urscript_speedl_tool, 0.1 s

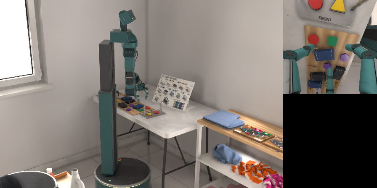R -14 1165 3310, 1 100 0, -97 1 -25, 95, tips 0 -56 152, 49 28 152, -48 28 152. Base. Camera 1288, 0 32 95, 100 0 0

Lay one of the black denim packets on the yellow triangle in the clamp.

speedl(in_tool([-0.152, 0.160, 0.060, 0.01, -0.02, -0.23]), a=5)
rq_move(90)
set_thumb([0.000, 0.000, 0.000])
set_index([0.000, 0.000, 0.000])
set_middle([0.000, 0.000, 0.000])
set_base([0.000, 0.000, 0.00])
